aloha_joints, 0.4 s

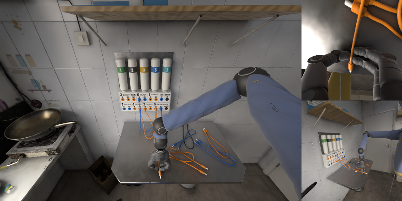R joints 99 14 -126 118 -56 -4 -93, 554 7 2, -5 -1 -100, 20 -98 0, 7, tips 0 -16 159, 15 14 159, -15 13 160. Torso joints 710. Base. Head 7 31. Camera 146 8 770, 85 11 -51, 13 -99 0
[1.729, 0.238, -2.192, 2.054, -0.984, -0.073, -1.615, 0.04, 0.000, -0.016, 0.159, 0.015, 0.014, 0.159, -0.015, 0.013, 0.160, 0.710, 0.000, 0.000, 0.000, 0.130, 0.537]

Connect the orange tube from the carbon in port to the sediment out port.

[1.727, 0.238, -2.192, 2.052, -0.983, -0.070, -1.617, 0.00, 0.000, -0.011, 0.159, 0.015, 0.007, 0.161, -0.015, 0.011, 0.159, 0.710, 0.000, 0.000, 0.000, 0.129, 0.538]
